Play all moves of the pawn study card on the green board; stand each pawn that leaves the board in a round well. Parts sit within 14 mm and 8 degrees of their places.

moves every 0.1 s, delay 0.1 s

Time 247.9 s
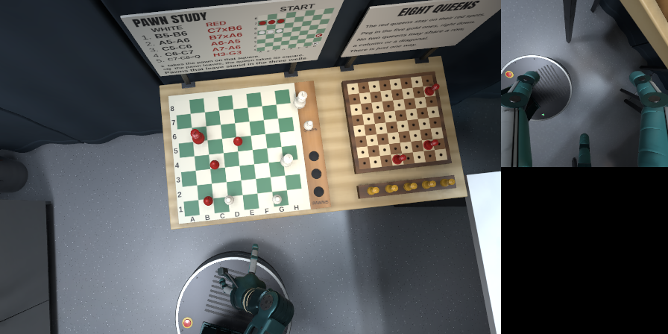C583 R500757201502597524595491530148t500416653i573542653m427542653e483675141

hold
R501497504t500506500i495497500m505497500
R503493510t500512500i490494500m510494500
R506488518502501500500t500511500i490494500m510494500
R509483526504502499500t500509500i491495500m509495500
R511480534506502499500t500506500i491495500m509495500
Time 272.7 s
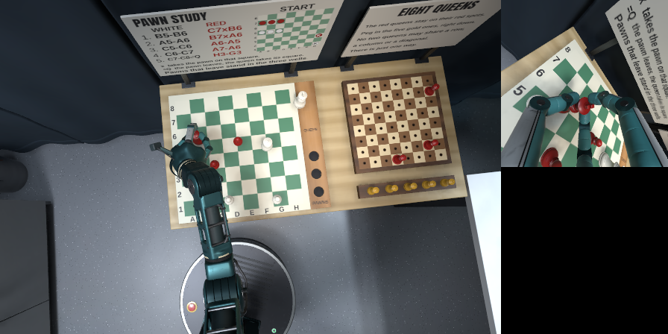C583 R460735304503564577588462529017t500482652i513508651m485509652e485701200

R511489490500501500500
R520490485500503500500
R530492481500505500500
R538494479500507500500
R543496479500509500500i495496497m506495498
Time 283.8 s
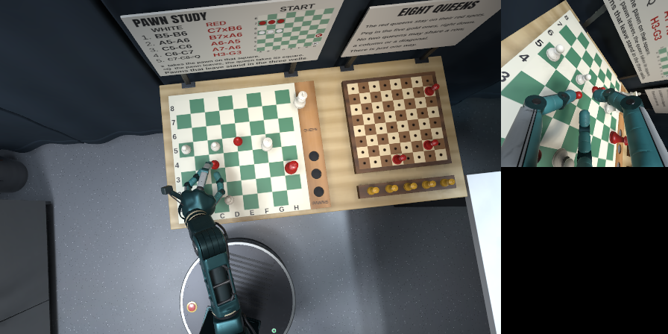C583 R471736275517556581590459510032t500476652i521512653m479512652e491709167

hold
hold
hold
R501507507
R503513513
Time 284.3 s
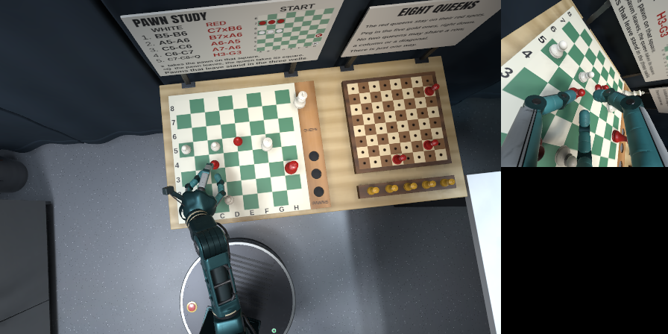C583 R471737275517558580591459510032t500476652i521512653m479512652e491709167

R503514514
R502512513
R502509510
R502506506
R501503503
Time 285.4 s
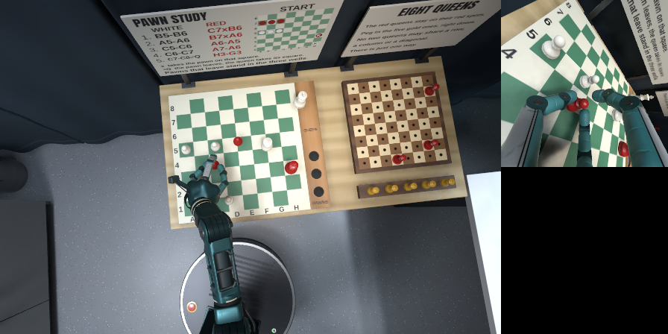C583 R472744282517558580591459510026t500479653i519511653m481511653e490708173

Rt500504500i496498500m504497500
Rt500503501i497498501m503498501
Rt500504501i497498501m503498501
Rt500501499i498499499m502499499
Rt500502498i497498498m504498497
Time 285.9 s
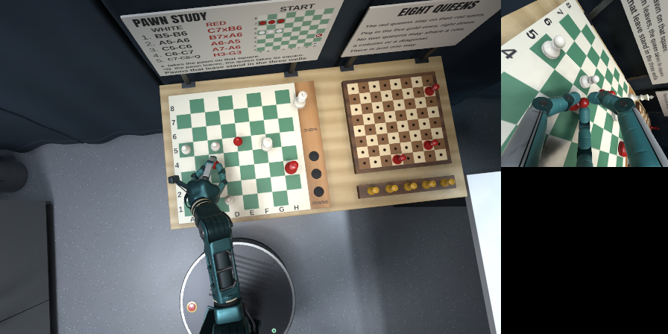C583 R472744282517558580591459510016t500484653i513508653m485508653e490708173

R499497500t500505498i495497498m506496497
R498492500i496498499
R496486502
R494482505
R490476514
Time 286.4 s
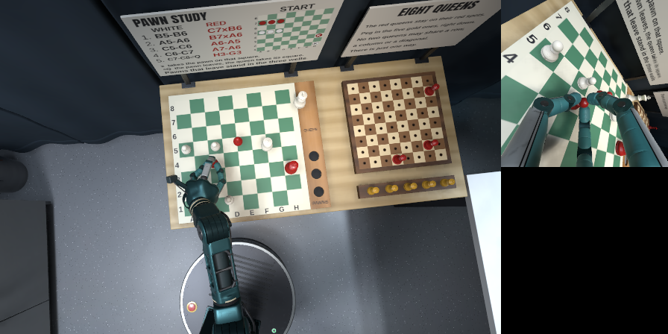C583 R471741283517558580591459510012t500485653i512507652m487508652e490708174

R486474524
R486481537500501500500
R490492546
R497504550500501500500
R504514547
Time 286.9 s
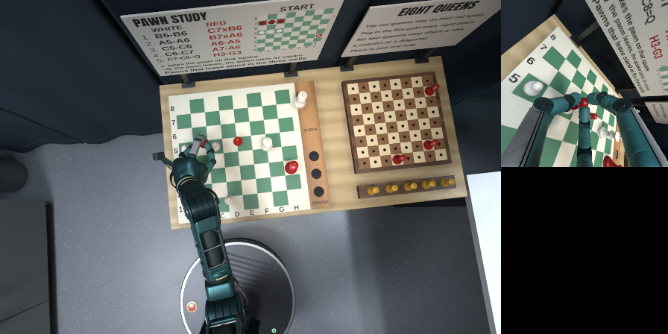C583 R465731298518558580591459509012t500485653i512507652m487508652e485705191

R508519539
R510521528
R510519517
R507516509
R504512505
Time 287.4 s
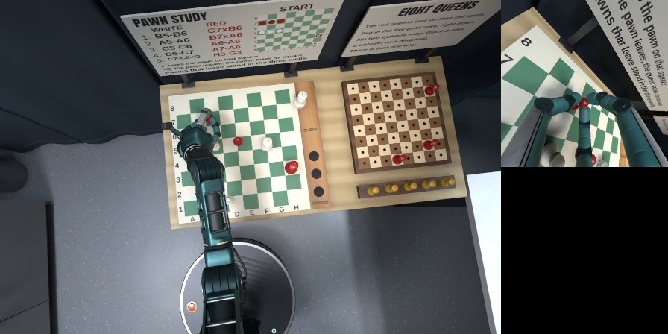C583 R469740317518558580591459509012t500485653i512507652m487508652e485697207

R502508502
R502504500
hold
R500501499
hold
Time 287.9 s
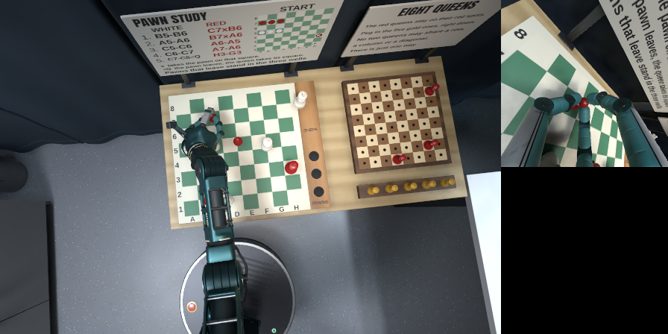C583 R470744319518557580591459509012t500485653i512507652m487508652e485696209

hold
hold
R500501500
hold
R500501500
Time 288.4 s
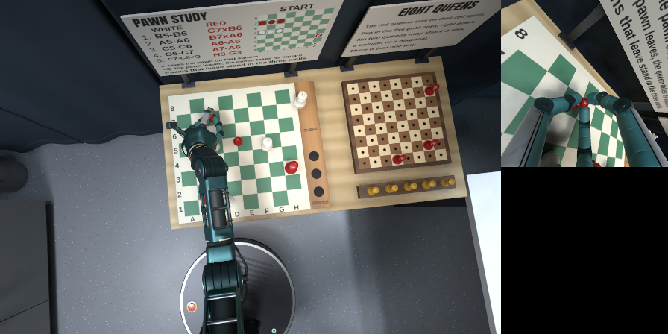C583 R470744318518557580591459509012t500485653i512507653m487507652e485696209

hold
hold
R500502500t500502499i499499499m502498499
R500502500500501500500t500499500i499500500m501500500
Ri501500500m499501500
Rt500498500i501501500m498501500
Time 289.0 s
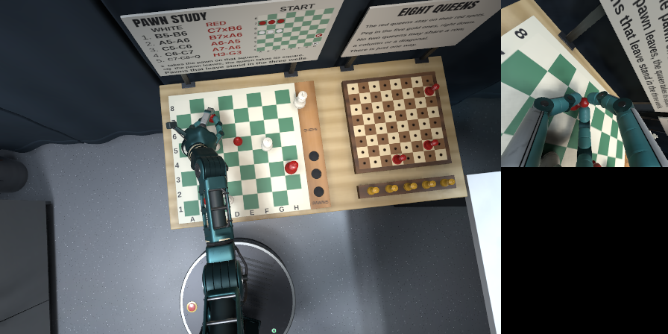C583 R470744318519557580591459508013t500485653i512507653m487508652e485696209

Rt500498500i502501500m498501500
Rt500497500i502501500m497502500
Rt500491500i508505499m492505500
Rt500493500i509505499
Ri506503500m496502500
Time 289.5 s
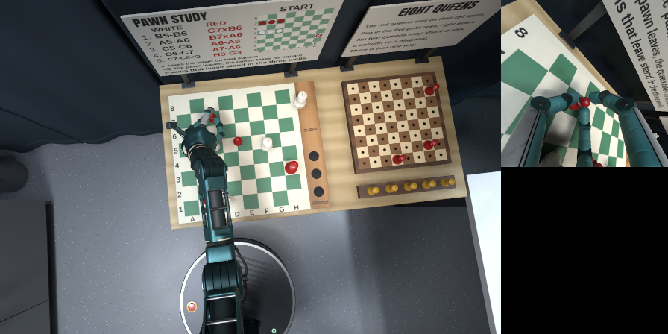C583 R470744318519558580591459508023t500480653i516509653m483510652e485696209

R500499500i502501500
R499494495
R499489488500499500500
R504485478500498500500
R512483469500498500500
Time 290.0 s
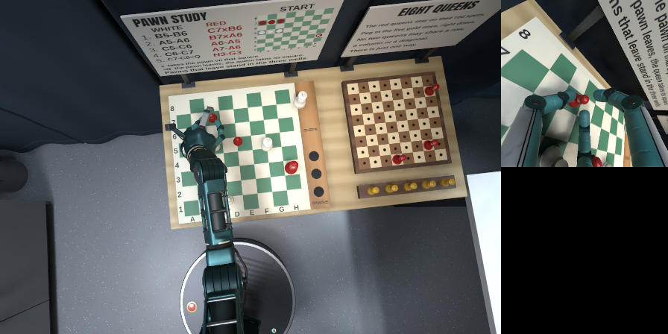C583 R469742316518558580591459509033t500475653i522513652m479512652e485698206

R521485464501497500500
R529489462501496500500
R532493464501496500500
R531497470
R524503484500499499500
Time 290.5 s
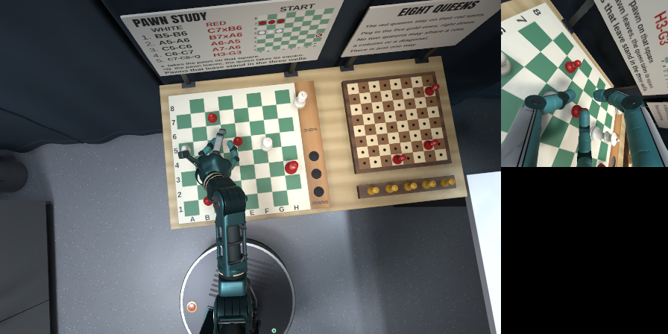C583 R481735297513557581590459514033t500475653i522513652m479512652e491706187

R515508496
R507507501500500500500
R503503501
hold
hold
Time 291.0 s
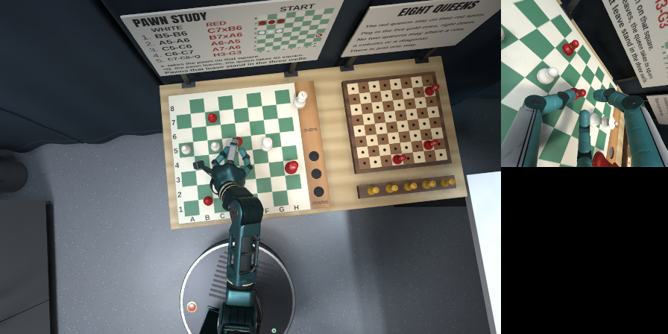C583 R489737293512557582590459515033t500475653i522513652m479512652e493707183

hold
hold
R500499501
hold
hold
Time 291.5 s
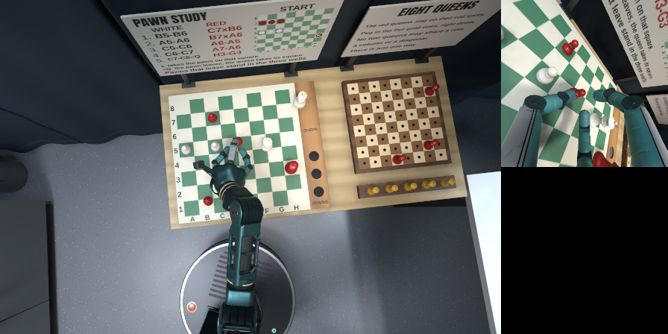C583 R489737293512557582590459515033t500475653i522513652m479512652e493707184

hold
R501506507
R502512513
R502514514
R502512513
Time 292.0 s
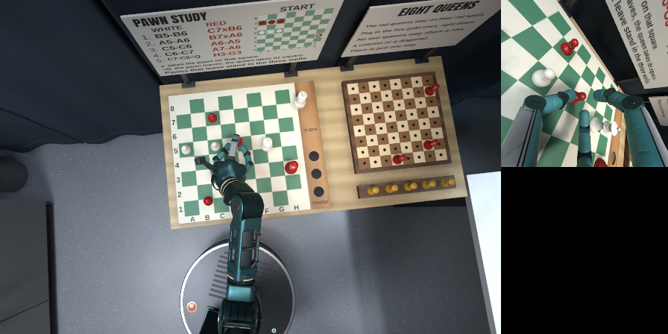C583 R489740297512556582590459515033t500475653i522513652m479512652e493706186

R501509510
R501506507
hold
hold
R500500500
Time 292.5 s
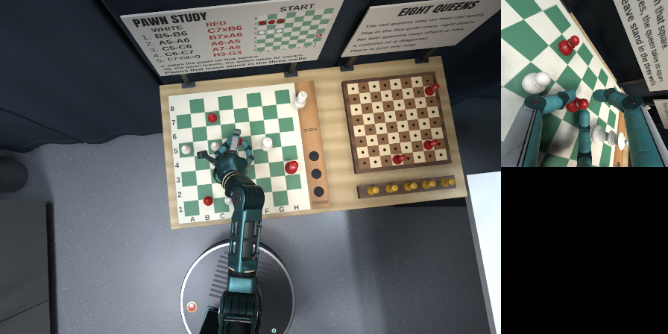C583 R490744301512556582590459515033t500475653i522513652m479512652e493705191

hold
Rt500503500i498499500m502499500
Rt500509500i493496500m507496500
Rt500504500i497498500m502499500
Rt500504498i495497498m505497498
Rt500503500i498499500m502499500
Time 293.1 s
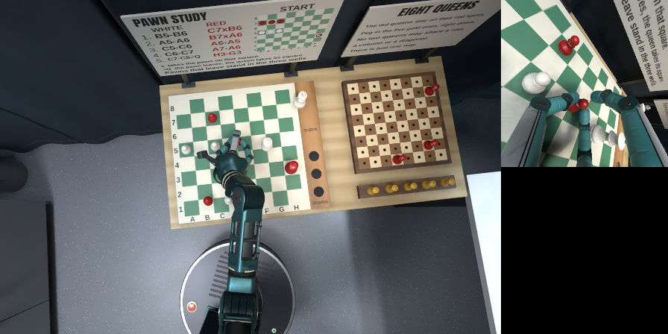C583 R490744301512557582590459515023t500481653i517510652m483510652e494705191

Rt500504500i497498500m503498500
Rt500503501i498499501m502499501
Rt500499500i497498500m499500500
Rt500503499i498499499m503498499
Rt500503498i498499498m504498498
Rt500504498i498499498
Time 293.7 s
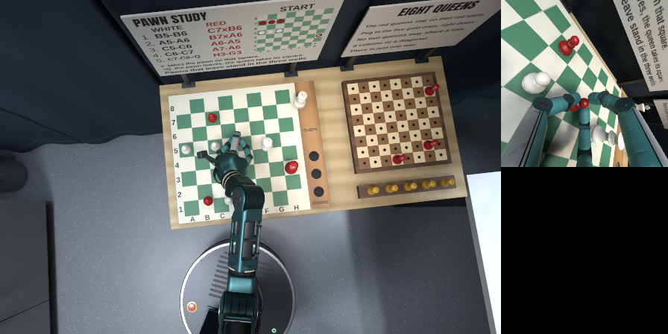C583 R490744301512557582590459515015t500484652i513507652m485509652e494705191

R499497500i498499499
R499493501
R496488502t500502500m503498499
R491483505
R483479509
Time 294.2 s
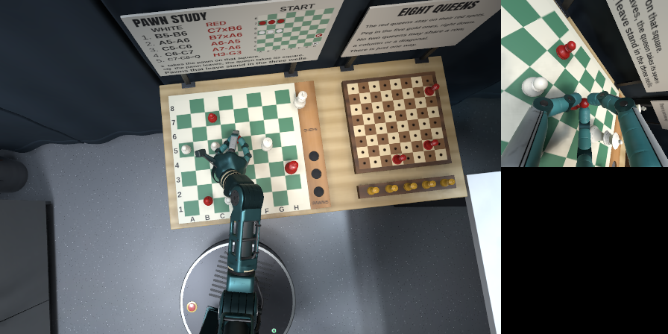C583 R489740301512557582590459515013t500486652i512507651m486508652e493705191

R475478514
R466480518
R459486521
R457498522
R459508522
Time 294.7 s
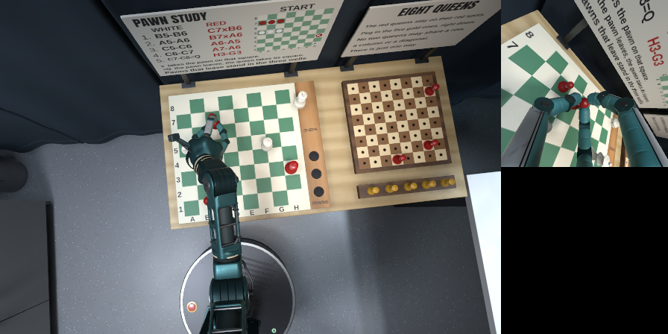C583 R471731311512557582590459515013t500486652i512507651m486508652e488701200

R470518516500500500500
R480524510
R490523504
R496518502
R500513500
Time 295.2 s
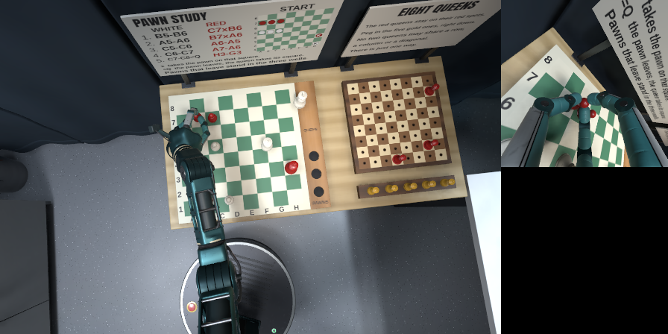C583 R459741317513557581590458515013t500486652i512507651m486508652e482697208

R501508500
R501504500
R500501500
hold
hold
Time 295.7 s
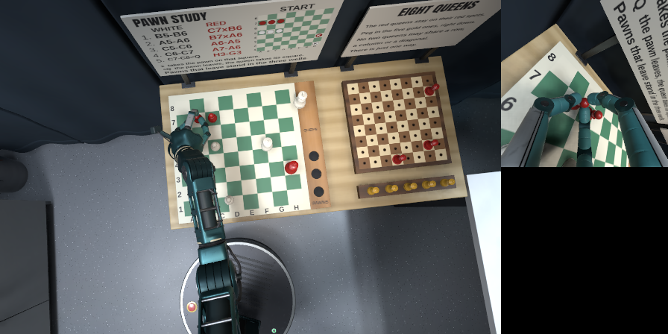C583 R459744317513556582590459515013t500486652i512507651m486508652e482696209

R500502500t500501499m502499499
Rt500499500i499500500m500500501
Ri501500500m499501500
Rt500498500i501501500m498501500
Rt500497500i502501499m497502499
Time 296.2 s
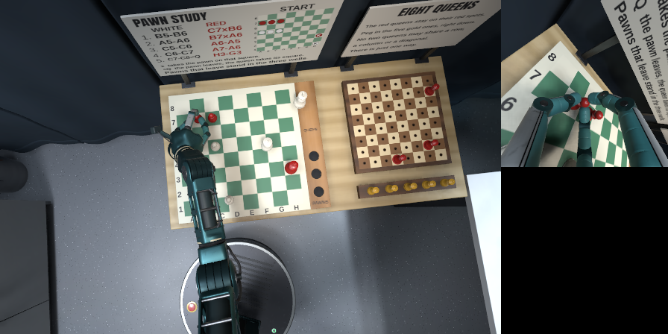C583 R459744317512556582590459515015t500485652i514508652m486508652e482696209

R500501500t500497500i502501499m497502500
Rt500492500i507504500m494504500
R500499500500501500500i507504501
Ri505503501m497502500
R500498499500500500500i501501501
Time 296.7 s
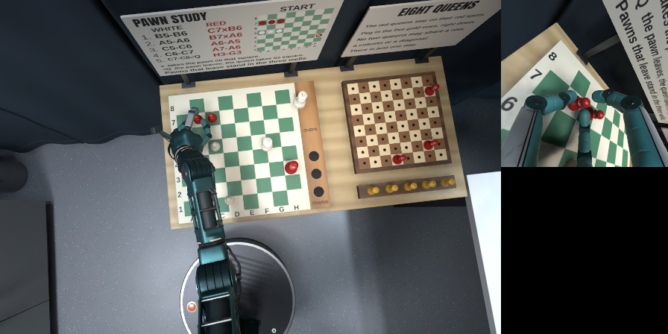C583 R459744317513557581590459514031t500476652i520512651m479512652e482696209

R500494494i500500501m500500501
R499488486
R499483475
R501481466500499500500
R504483457
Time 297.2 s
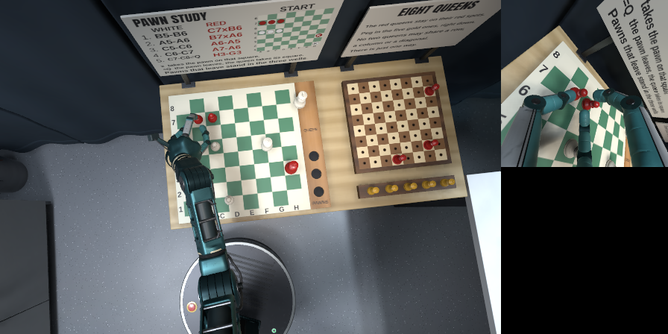C583 R459738309513557581590459515032t500476652i521512653m479512653e482700202

R506486451499499500500
R507490449
R507492448499499500500
R507494448
R508495447
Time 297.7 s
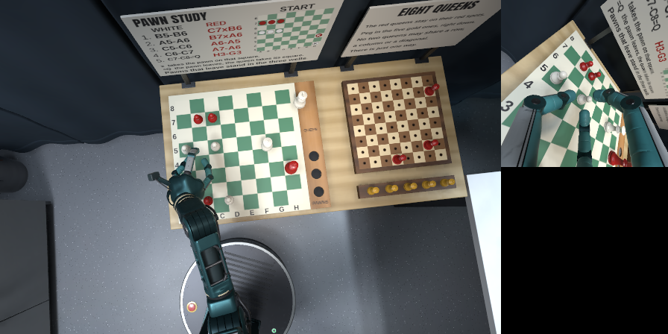C583 R462732282510558581590459518032t500476652i521512653m479512653e488708179

R508496447499499500500
R508498449
R508501454
R507505462
R505510476
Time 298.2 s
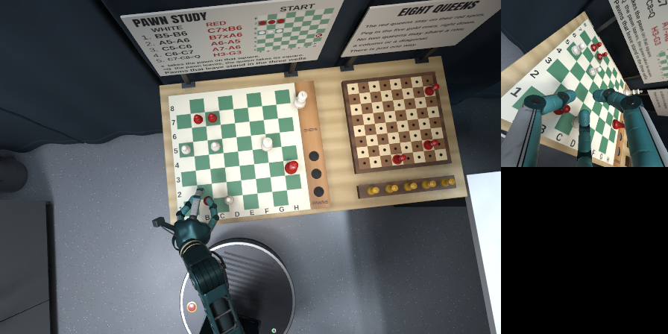C583 R466731255510559580590460519032t500476652i521512653m479512653e495708153

R503513490
R501509498
R501503500
hold
R500500500500499500500
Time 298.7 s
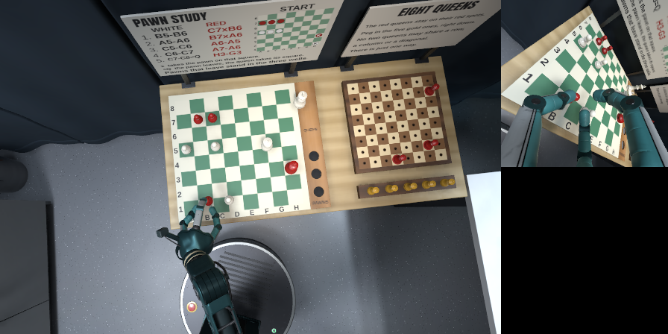C583 R468735250510559580590460519032t500476652i521512653m479512653e498706146

hold
R500500500
R500501501
R501508504
R501515508
R501517509
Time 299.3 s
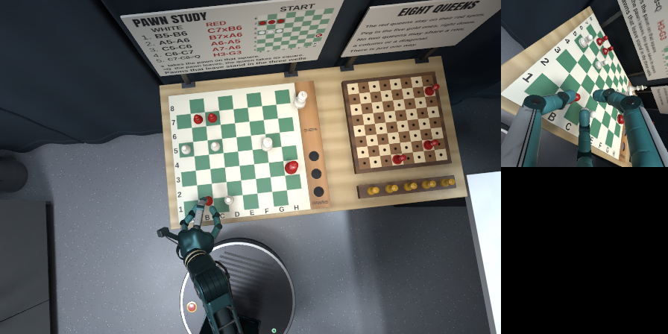C583 R468736251509559580589460520032t500476652i521512653m479512653e497707146

R501516508
R501512505499501500500
R500508503
R500504502500500500500
hold
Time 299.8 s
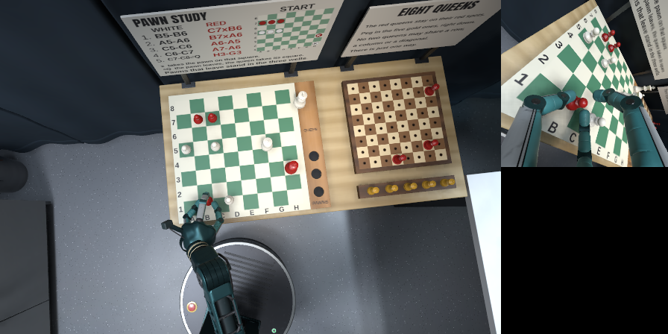C583 R468744255510559580590460519032t500476652i521512653m479512653e496707148

hold
Rm501499500
Rt500505500i495497500m505497500
Rt500511500i491495500
Ri495497500m505497500
Rt500505500i495497499m505497499
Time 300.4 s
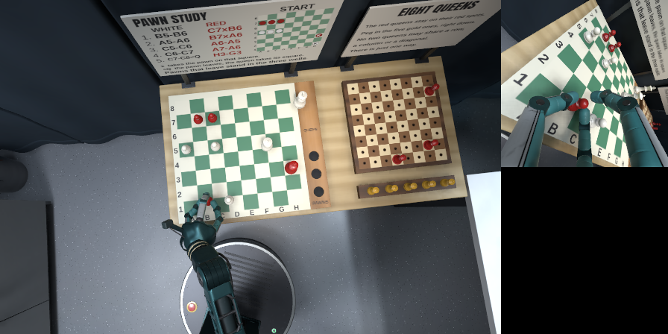C583 R468744255510559580589460519020t500483652i516509653m483510653e496707149

Rt500501499i496498498m505497498
Rt500502498i495497498m505497497
R500498500t500504499m505497498
R500495501t500504499m503498499
R501492506m503498499
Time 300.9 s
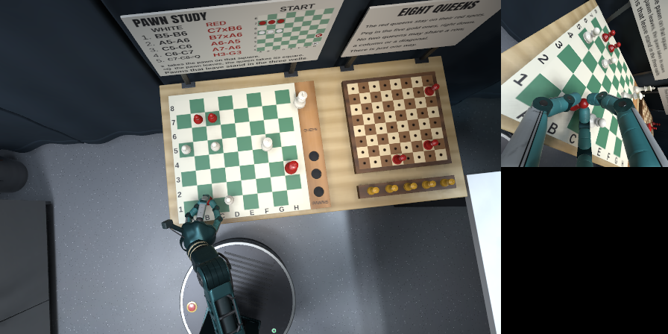C583 R468743255510559580589460519013t500485652i511507651m486508652e496707149

R502490512
R501489521
R500490532
R497493541500499500500
R494494547
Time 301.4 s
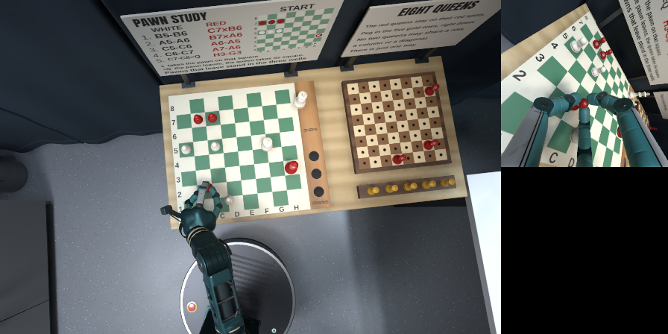C583 R468738266509559580589460519013t500485652i511507651m486508652e493709158

R490496549
R487497549499499500500
R485498548
R484499547500499500500i499498499m503497498
R481501546i499497499m503497498
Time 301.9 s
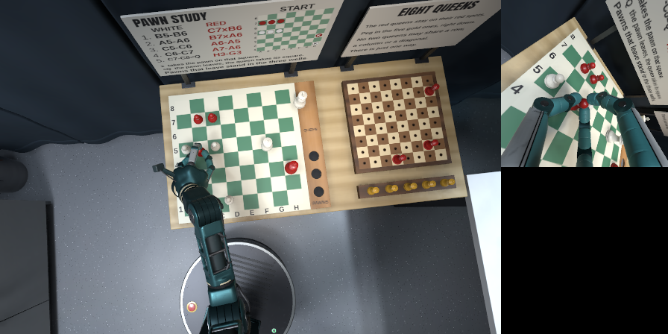C583 R462737293508560580589460521013t500485652i511507651m486508652e487706185

R479503545i499497499m503497499
R478505539500499500500i499497499m502497499
R479507529i499497499m502497499
R483509519i499497499m502497498
R488511509i499497499m502497499
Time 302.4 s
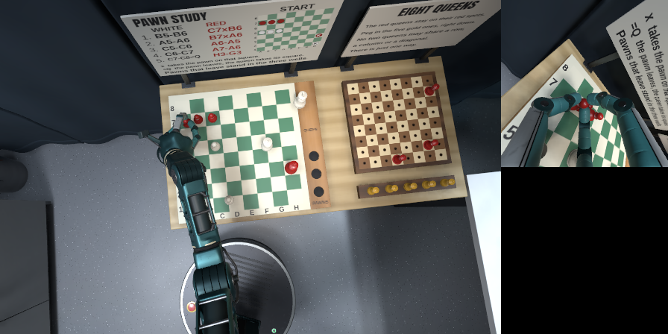C583 R451739314508559580589459521013t500485652i511507651m486508653e480697207

R493511503i499497499m502497499
R497509501i499497499m502497499
R499505500t500504498i499497499m502497499
Ri499497499m502497499
Ri499497499m502497499
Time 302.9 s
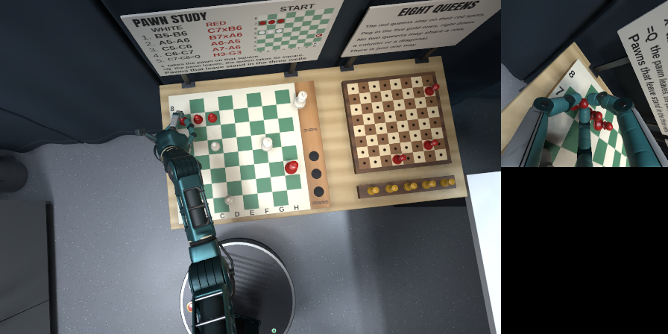C583 R448744316508559580589459522013t500485652i511507651m486508653e478694211

Ri499497499m502497498
Rt500503498i499497499m502497498
R500501500t500501499i500499499m501498499
R500502500t500500501i501500500m500500501
Rt500499500m499501500
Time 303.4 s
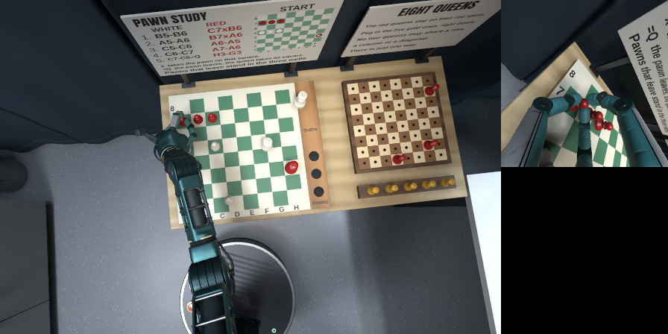C583 R448744316508559580589459522014t500485652i512507651m485508652e478694210

Rt500498500i501501500m498501500
Rt500497500i502501500m497502500
Rt500496500i503502500m496502500
Rt500493500i508505500m494503500
Ri507504501m496502500
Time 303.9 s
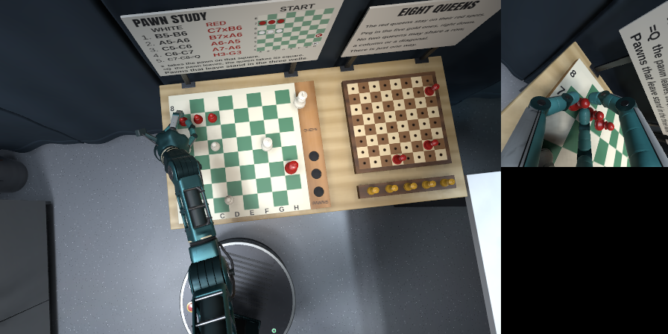C583 R448744316508559580589459522021t500481652i515508651m482510653e478694211

hold
hold
R500497497
R500491492
R503486484
